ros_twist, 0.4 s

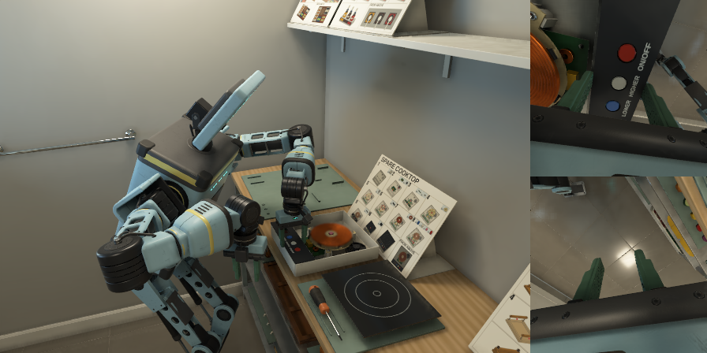R 352 -309 152, -1 1 -100, 100 5 -1, 44. L 417 -1 69, -1 0 -100, -85 -53 1, 69. Base. Camera 660 -1142 855, -26 87 -42, 96 26 -4

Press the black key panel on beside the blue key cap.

right_twist: {linear: {x: 0.000, y: 0.000, z: 0.000}, angular: {x: 0.00, y: 0.00, z: 0.00}}
right_gripper: {position: 0.044}
left_twist: {linear: {x: 0.000, y: 0.000, z: 0.021}, angular: {x: 0.00, y: 0.00, z: 0.00}}
left_gripper: {position: 0.058}
cmd_vel: {linear: {x: 0.000, y: 0.000}, angular: {z: 0.000}}
